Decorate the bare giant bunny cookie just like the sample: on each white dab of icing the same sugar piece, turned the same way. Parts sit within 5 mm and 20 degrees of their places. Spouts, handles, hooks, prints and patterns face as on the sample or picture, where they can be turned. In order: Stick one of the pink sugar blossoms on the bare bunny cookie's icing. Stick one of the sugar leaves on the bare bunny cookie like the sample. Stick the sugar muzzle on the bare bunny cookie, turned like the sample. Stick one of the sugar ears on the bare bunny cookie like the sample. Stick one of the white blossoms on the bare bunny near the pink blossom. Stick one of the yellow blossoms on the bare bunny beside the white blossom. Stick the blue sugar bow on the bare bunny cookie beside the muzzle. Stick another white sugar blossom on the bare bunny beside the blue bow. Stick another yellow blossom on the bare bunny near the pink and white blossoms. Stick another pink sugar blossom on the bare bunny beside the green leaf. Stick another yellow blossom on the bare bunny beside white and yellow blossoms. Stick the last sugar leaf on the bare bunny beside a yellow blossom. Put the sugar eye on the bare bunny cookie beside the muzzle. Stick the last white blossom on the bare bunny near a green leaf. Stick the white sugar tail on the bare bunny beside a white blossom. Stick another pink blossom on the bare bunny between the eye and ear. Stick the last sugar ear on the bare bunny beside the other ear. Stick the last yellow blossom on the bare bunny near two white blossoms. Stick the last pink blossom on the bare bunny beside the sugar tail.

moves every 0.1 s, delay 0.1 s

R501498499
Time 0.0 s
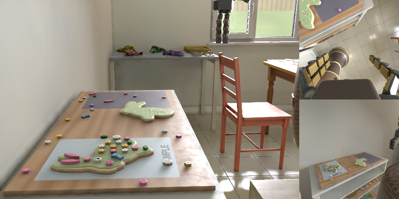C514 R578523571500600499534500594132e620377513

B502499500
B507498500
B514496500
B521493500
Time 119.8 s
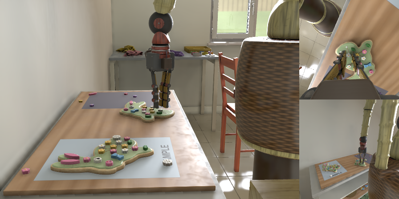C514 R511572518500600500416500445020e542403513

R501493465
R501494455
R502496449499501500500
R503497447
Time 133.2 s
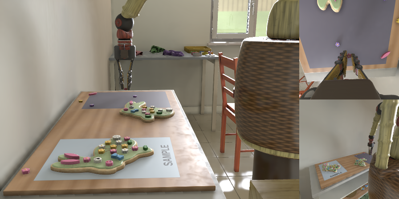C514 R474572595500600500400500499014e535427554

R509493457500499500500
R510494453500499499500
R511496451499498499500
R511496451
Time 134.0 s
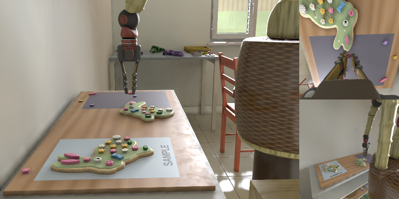C514 R481569560500600501400500495014e536413535

R510499456499499500500
R509499462
R507501473499499500500
R504501484
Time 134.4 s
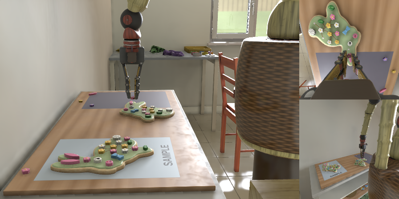C514 R485570540500600500400500494014e536409525

R503501494
hold
hold
hold
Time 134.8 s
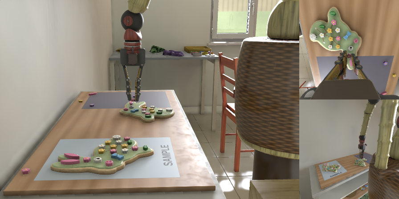C514 R486570537500600500400500493014e535409523

hold
R501498500
hold
R501498501
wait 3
R501503501500497500500
R500508500500495500500
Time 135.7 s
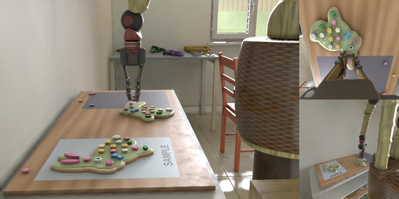C514 R486570538500600500400500493014e535409523

R500510500500496500500
R500509500
R501507500
R502505500500500500510
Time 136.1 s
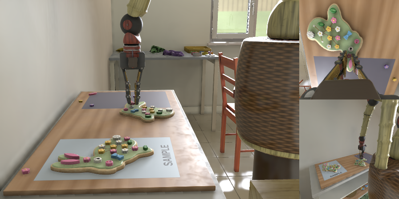C514 R485574537500600500401500488014e533412523

R501501501500500500505
hold
hold
hold
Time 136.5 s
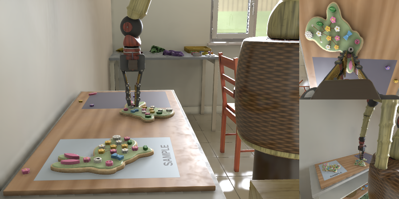C514 R485576537500600500401500488014e533413523

hold
hold
hold
hold
R502492500
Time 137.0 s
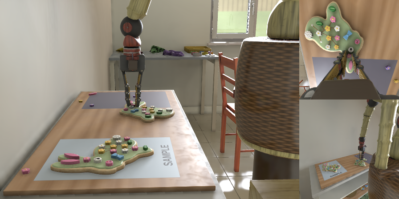C514 R485576538500600500401500488020e533413523

R501486501500500501504
R497484505500501501500
R494488510500504500500
R486492520500509500500
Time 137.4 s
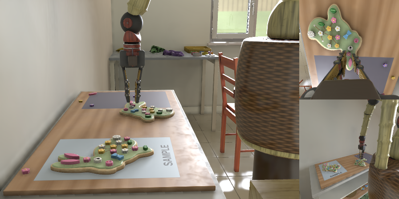C514 R485572538500600500401499489020e534411523

R478494529500513500500
R471495537500516500500
R468495541500517500500
R467495543500518500500
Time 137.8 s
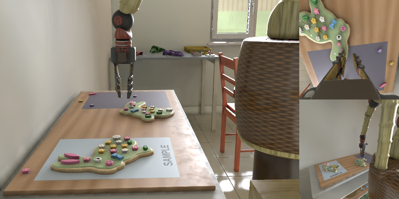C514 R476570548500600500400500505024e532413528

R467496542500519500500
R467497542501519501500
R467498543501519501500
R467498543501519501500
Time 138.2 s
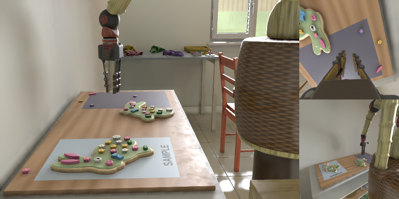C514 R462569566501600499405501531024e528422537

R467498542500519501500
R467499542500519501500
R468500542501519501500
R471502538501517501500
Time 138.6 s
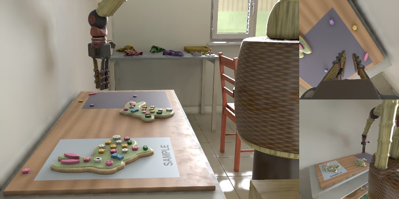C514 R446569586501600499419501558024e523436545

R475503532501514501500
R483505522501510501500
R490505513501507501500
R496503505
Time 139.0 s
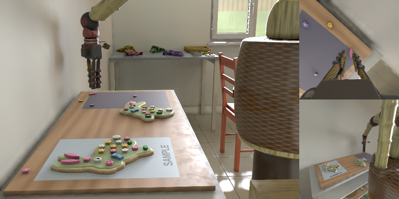C514 R437572598501600500431501572024e520454551

hold
hold
hold
hold
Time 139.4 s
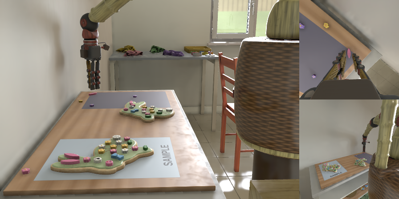C514 R436573599500600500432500573024e519457552

hold
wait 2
R502498498
hold
hold
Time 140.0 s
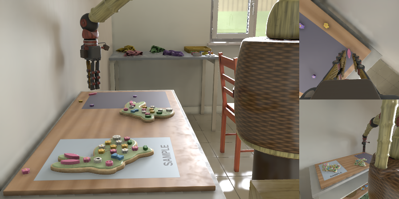C514 R436573599500600500432500573024e519457552

hold
R501503499
R500508499
R501511499
R501509499500500500486
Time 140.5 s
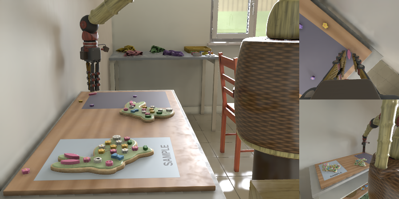C514 R435575599500600500432500573024e519459552

R502507499
R502504499
hold
hold
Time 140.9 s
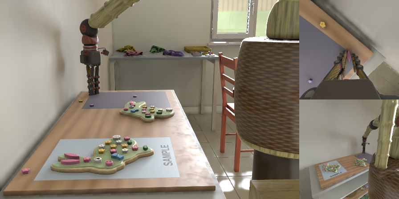C514 R435579599500600500432500573014e519463552

hold
R502489499
R502481498500499500496
R505478496
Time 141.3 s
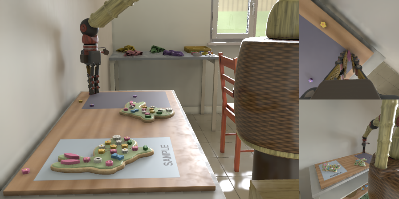C514 R435577599500600500432500573013e519462552

R512484490500498500500
R519489483500497500500
R526490476500495500500
R534492469500494500500
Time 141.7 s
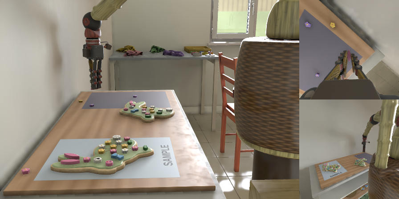C514 R440571594499600500429499571013e521449550

R539493465500493499500
R541495464499493499500
R540497464499493499500
R540498464499493499500
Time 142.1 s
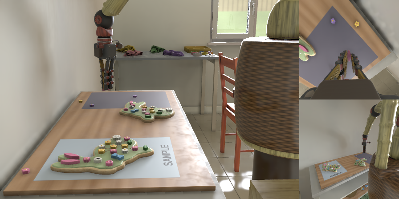C514 R456569580499600500423499564013e526431545

R539498464500493499500
R540498464500492499500
R540498464499492499500
R540498464499493499500
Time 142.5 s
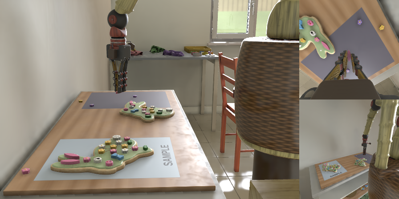C514 R470569567499600501417499556013e532419538

R539499465499493500500
R536500468500493500500
R532501473500494499500
R523501481499496499500
